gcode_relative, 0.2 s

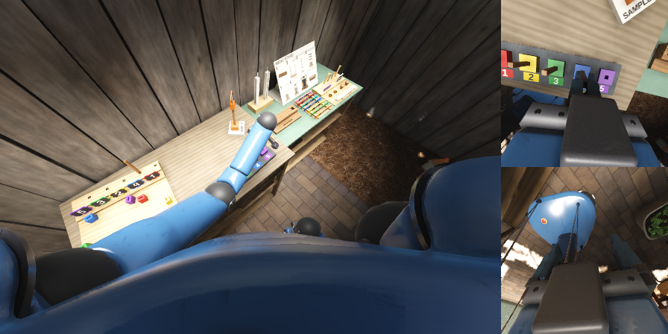R 150 -205 856, 1 0 -100, 0 -100 0, 94. L 585 -83 974, 27 22 -94, 60 -80 -1, 11. Base. Camera 95 -10 1648, 47 -7 -88, -14 -99 0

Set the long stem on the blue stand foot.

T2 G91 G1 X0.6 Y-3.0 Z-2.5 A0.0 B0.0 C0.0 S0.1
